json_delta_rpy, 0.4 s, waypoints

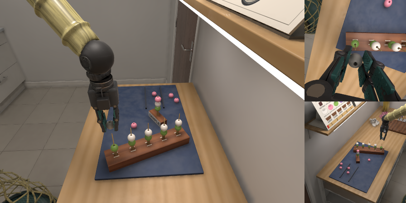R 243 -655 231, 0 0 -100, 42 -91 0, 26. Base. Camera -141 -918 647, 77 23 -59, 29 -96 0

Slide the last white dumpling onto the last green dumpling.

{"arm": {"position": {"x": 5.5, "y": 4.1, "z": -41.4}, "rotation": {"roll": -0.3, "pitch": 0.5, "yaw": 0.0}, "grip": 0.18}}
